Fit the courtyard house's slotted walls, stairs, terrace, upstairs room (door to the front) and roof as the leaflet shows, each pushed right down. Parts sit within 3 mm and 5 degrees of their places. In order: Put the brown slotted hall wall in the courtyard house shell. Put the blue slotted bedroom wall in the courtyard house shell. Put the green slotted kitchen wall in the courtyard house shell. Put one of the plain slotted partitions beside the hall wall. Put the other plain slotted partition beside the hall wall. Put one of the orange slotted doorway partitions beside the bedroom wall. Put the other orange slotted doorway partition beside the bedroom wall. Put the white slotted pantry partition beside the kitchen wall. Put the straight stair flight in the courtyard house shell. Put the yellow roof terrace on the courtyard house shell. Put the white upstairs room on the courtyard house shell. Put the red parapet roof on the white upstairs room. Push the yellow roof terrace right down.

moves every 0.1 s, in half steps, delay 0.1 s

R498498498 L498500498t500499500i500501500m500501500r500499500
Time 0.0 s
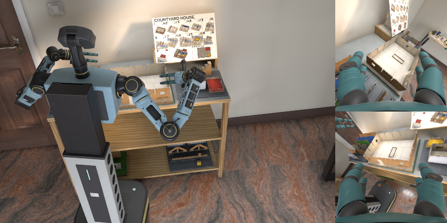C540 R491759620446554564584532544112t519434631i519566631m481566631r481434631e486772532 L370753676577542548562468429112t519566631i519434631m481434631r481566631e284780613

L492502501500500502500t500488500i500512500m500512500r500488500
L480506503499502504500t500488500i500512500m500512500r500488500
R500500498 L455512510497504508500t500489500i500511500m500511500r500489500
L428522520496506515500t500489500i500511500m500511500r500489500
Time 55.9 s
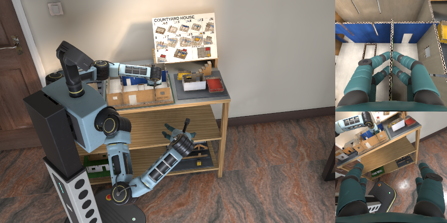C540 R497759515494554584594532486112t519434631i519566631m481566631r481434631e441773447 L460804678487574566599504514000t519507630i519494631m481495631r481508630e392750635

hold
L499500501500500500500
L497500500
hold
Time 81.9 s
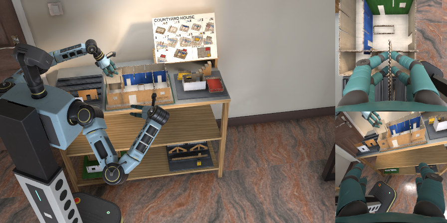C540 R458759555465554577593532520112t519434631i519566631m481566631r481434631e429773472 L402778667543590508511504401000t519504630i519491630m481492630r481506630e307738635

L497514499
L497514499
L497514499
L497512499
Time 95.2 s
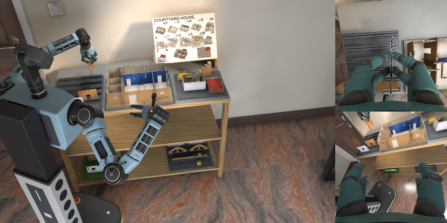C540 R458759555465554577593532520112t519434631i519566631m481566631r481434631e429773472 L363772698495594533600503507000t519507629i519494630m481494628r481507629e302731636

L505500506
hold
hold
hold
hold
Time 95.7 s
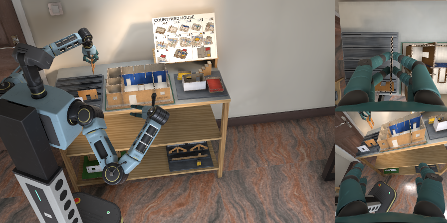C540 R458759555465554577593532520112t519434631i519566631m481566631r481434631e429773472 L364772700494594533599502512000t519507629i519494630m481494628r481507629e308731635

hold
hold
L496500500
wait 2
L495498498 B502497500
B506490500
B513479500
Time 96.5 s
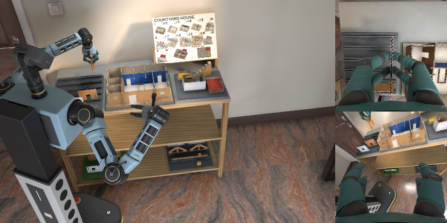C540 R458758555465554577593532520112t519434631i519566631m481566631r481434631e429773472 L365772700494594533599502512000t519507629i519494630m481494628r481507629e308731635

B519468501
L511500500501500502500t500478486i500535471r500470478 B525460501
L508500499 B529453501
B532448501
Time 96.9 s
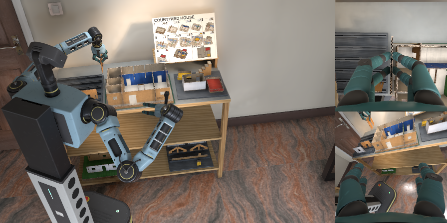C540 R479759559465554577593532520112t519434631i519566631m481566631r481434631e451773475 L385772703494594534599502512000t519507629i519494630m481494628r481507629e329731638

B533446501
B532448500
B530451501
B527456501
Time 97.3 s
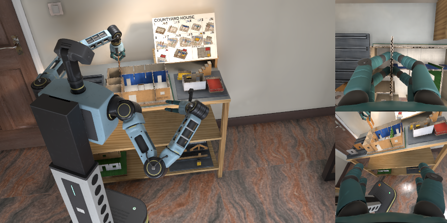C540 R503759562465554577593532520112t519434631i519566631m481566631r481434631e471773478 L409772707493594534599503512000t519508629i519494630m481494628r481507629e348731641

B522463501
B516473500
B510484500
hold
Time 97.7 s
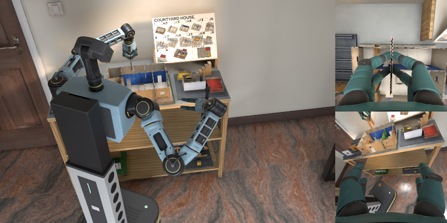C540 R520759565465554577593532520112t519434631i519566631m481566631r481434631e490773481 L425772709493594534599503512000t519508629i519494630m481494628r481507629e366731644

hold
hold
hold
hold
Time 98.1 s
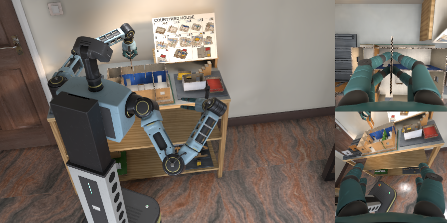C540 R519758565465554577593531520112t519434631i519566631m481566631r481434631e491773482 L424772709494594534599502512000t519507629i519494630m481494628r481507629e368731644

hold
hold
hold
hold
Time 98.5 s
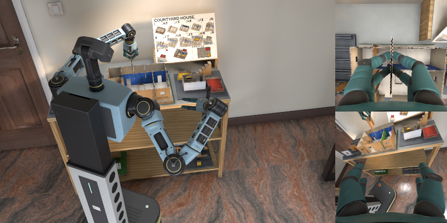C540 R520759565465554577593532520112t519434631i519566631m481566631r481434631e491773482 L425772709493594534599502512000t519507629i519494630m481494628r481507629e369731644

hold
hold
L499512498
L500524496501498497500
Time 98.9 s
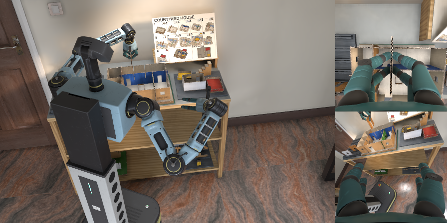C540 R520759565465554577593532520112t519434631i519566631m481566631r481434631e491773482 L425772709494594534599502512000t519508629i519494630m481494628r481507629e369731644

L502534495
L504536494501498497500
L503526497
hold
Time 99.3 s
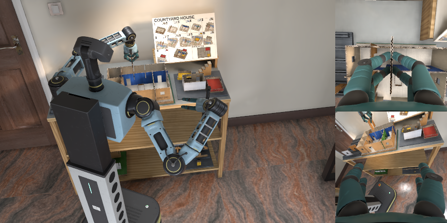C540 R520759565465554577593532520112t519434631i519566631m481566631r481434631e491773482 L426777709494594534599501513000t519507629i519494630m481494628r481507629e368733644

hold
hold
L497500497
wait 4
L497502499
L497504499
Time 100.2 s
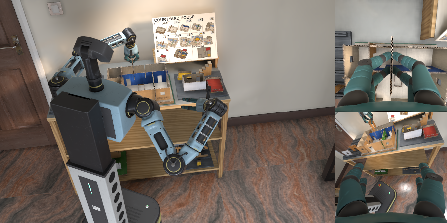C540 R520759565465554577593532520112t519434631i519566631m481566631r481434631e491773482 L426779709494594534599501514000t519507629i519494630m481494628r481507629e368734644

L497508497
L497510497
L497512499
L497512499
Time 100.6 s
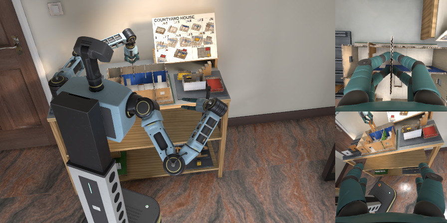C540 R520759565465554577593532520112t519434631i519566631m481566631r481434631e491773482 L426780709494594534599501513000t519507629i519494630m481494628r481507629e368734644

L497514499
L497514499
L497514499
L497514499
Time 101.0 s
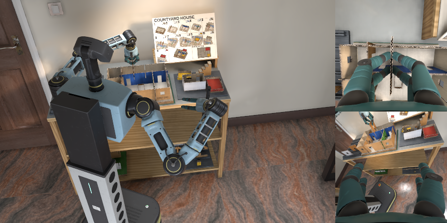C540 R520759565465554577593532520112t519434631i519566631m481566631r481434631e491773482 L426782709494594534599501513000t519508629i519494630m481494628r481507629e368736644

L497514497
L497514497
L497514497
L497514499
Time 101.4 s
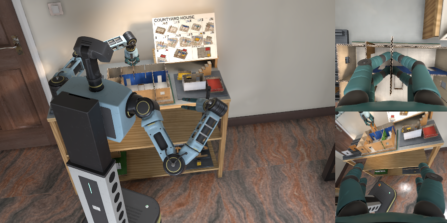C540 R520759565465554577593532520112t519434631i519566631m481566631r481434631e491773482 L426784709494594534599501514000t519508629i519494630m481494628r481507629e367737644

L497514499
L497514499
L497514499
L497514499
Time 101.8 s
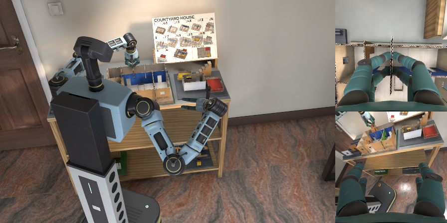C540 R520759565465554577593532520112t519434631i519566631m481566631r481434631e491773482 L426787709494594534599501514000t519508629i519494630m481494628r481507629e367738644

L497516499
L497516499
L497514499
L497512499
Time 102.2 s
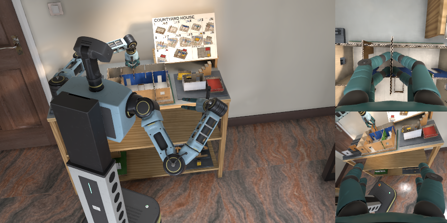C540 R520759565465554577593532520112t519434631i519566631m481566631r481434631e491773482 L426790709494594534599501514000t519508629i519494630m481494628r481507629e367739644

L497510499
L497510499
L497510499
L497512497
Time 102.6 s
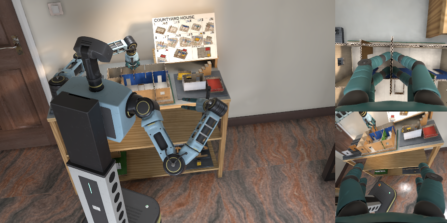C540 R520759565465554577593532520112t519434631i519566631m481566631r481434631e491773482 L426792709494594534599501514000t519508629i519494630m481494628r481507629e367740644

L497512497
L496514500
L497514499
L497516499
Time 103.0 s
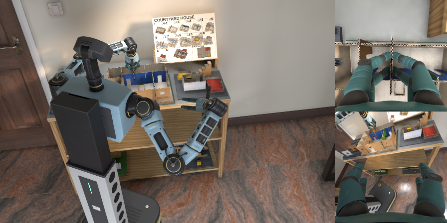C540 R520759565465554577593532520112t519434631i519566631m481566631r481434631e491773482 L426794709494594534599501513000t519508629i519494630m481494628r481507629e367741644

L497516499
L497516499
L497514499
L497514499
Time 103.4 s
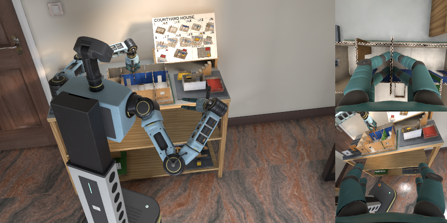C540 R520759565465554577593532520112t519434631i519566631m481566631r481434631e491773482 L426796709494594534599501514000t519508629i519494630m481494628r481507629e368742644

L497514499
L497514499
L497514499502500499500
L497516499
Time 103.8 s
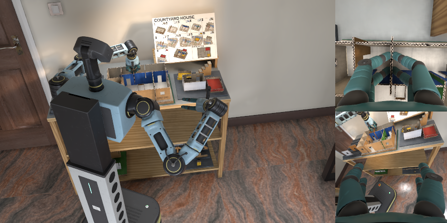C540 R520759565465554577593532520112t519434631i519566631m481566631r481434631e491773482 L426799709494594534599501514000t519508629i519494630m481494628r481507629e368743644

L497516499
L497516499
L497514499
L497514499
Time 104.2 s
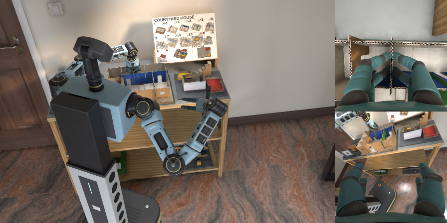C540 R520759565465554577593532520112t519434631i519566631m481566631r481434631e491773482 L426802708495594535599501514000t519508629i519494630m481494628r481507629e368744644

L497514499
hold
L497500499t500478487i500536470r500470480
hold
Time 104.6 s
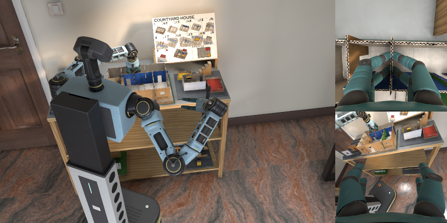C540 R520759565465554577593532520112t519434631i519566631m481566631r481434631e491773482 L426803709495594535599501514000t519508629i519494630m481494628r481507629e368745644

hold
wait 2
L497500499
L497500499500500500500
L498498501496500500500
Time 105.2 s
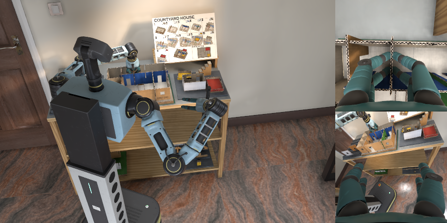C540 R520759565465554577593532520112t519434631i519566631m481566631r481434631e491773482 L426802709495594534599501514000t519508629i519494630m481494628r481507629e368745644

L498498501488500499500
L498498501487500499500
L499498498490500502500
hold
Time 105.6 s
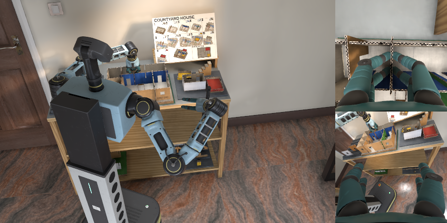C540 R520759565465554577593532520112t519434631i519566631m481566631r481434631e491773482 L426802709495595530599501514000t519508629i519494630m481494628r481507629e370744643

L497500497497500499500
L495500498498500495500
L494500496499500492500
hold
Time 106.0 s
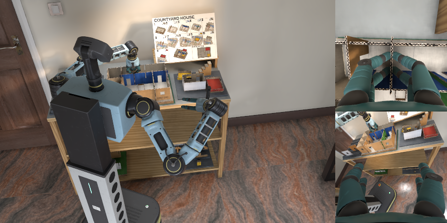C540 R520759565465554577593532520112t519434631i519566631m481566631r481434631e491773482 L426802709495596529599501513000t519508629i519494630m481494628r481507629e371744643

L497500497498500501500
L499500498499500503500
L498500496502500504500
hold
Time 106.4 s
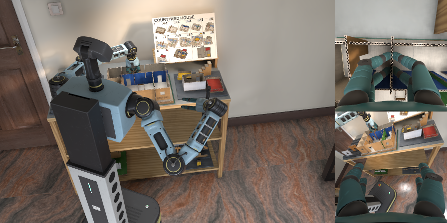C540 R520759565465554577593532520112t519434631i519566631m481566631r481434631e491773482 L426802709496596529599500513000t519508629i519495630m481494628r481507629e370744643

hold
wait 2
L497498499t500485493i500525483m500521488r500479488
L497496499t500496499i500507497m500505498r500495498
L497492499t500502500i500498500m500499500r500502500
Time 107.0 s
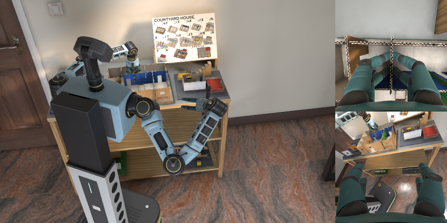C540 R520759565465554577593532520112t519434631i519566631m481566631r481434631e491773482 L426802709495595530599501513000t519508629i519494630m481493629r481508629e370744643

L497484499t500503500i500497500m500497500r500504500
L497468499t500507500i500491500m500493500r500506500
L497450499t500517501i500481500m500482501r500517501
L497426497t500514501i500484501m500485502r500514501
